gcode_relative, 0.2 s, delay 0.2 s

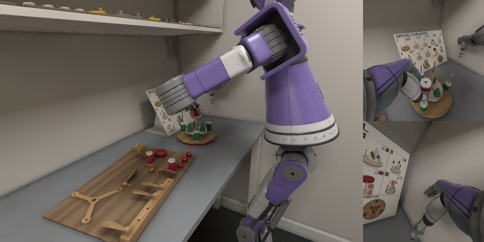R 490 -400 172, 27 -32 -91, 59 -69 42, 96, tips 15 -12 123, 21 106 124, 4 106 125, -13 107 122. L 381 -7 191, -17 -53 -83, -95 31 0, 13, tips 15 -26 124, 15 -64 126, 7 -45 63, -10 -43 56. Base. Camera -135 899 501, 53 -78 -33, -84 -54 -4

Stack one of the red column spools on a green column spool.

T2 G91 G1 X1.1 Y-0.4 Z-2.8 A0.6 B0.6 C-0.3 S0.0
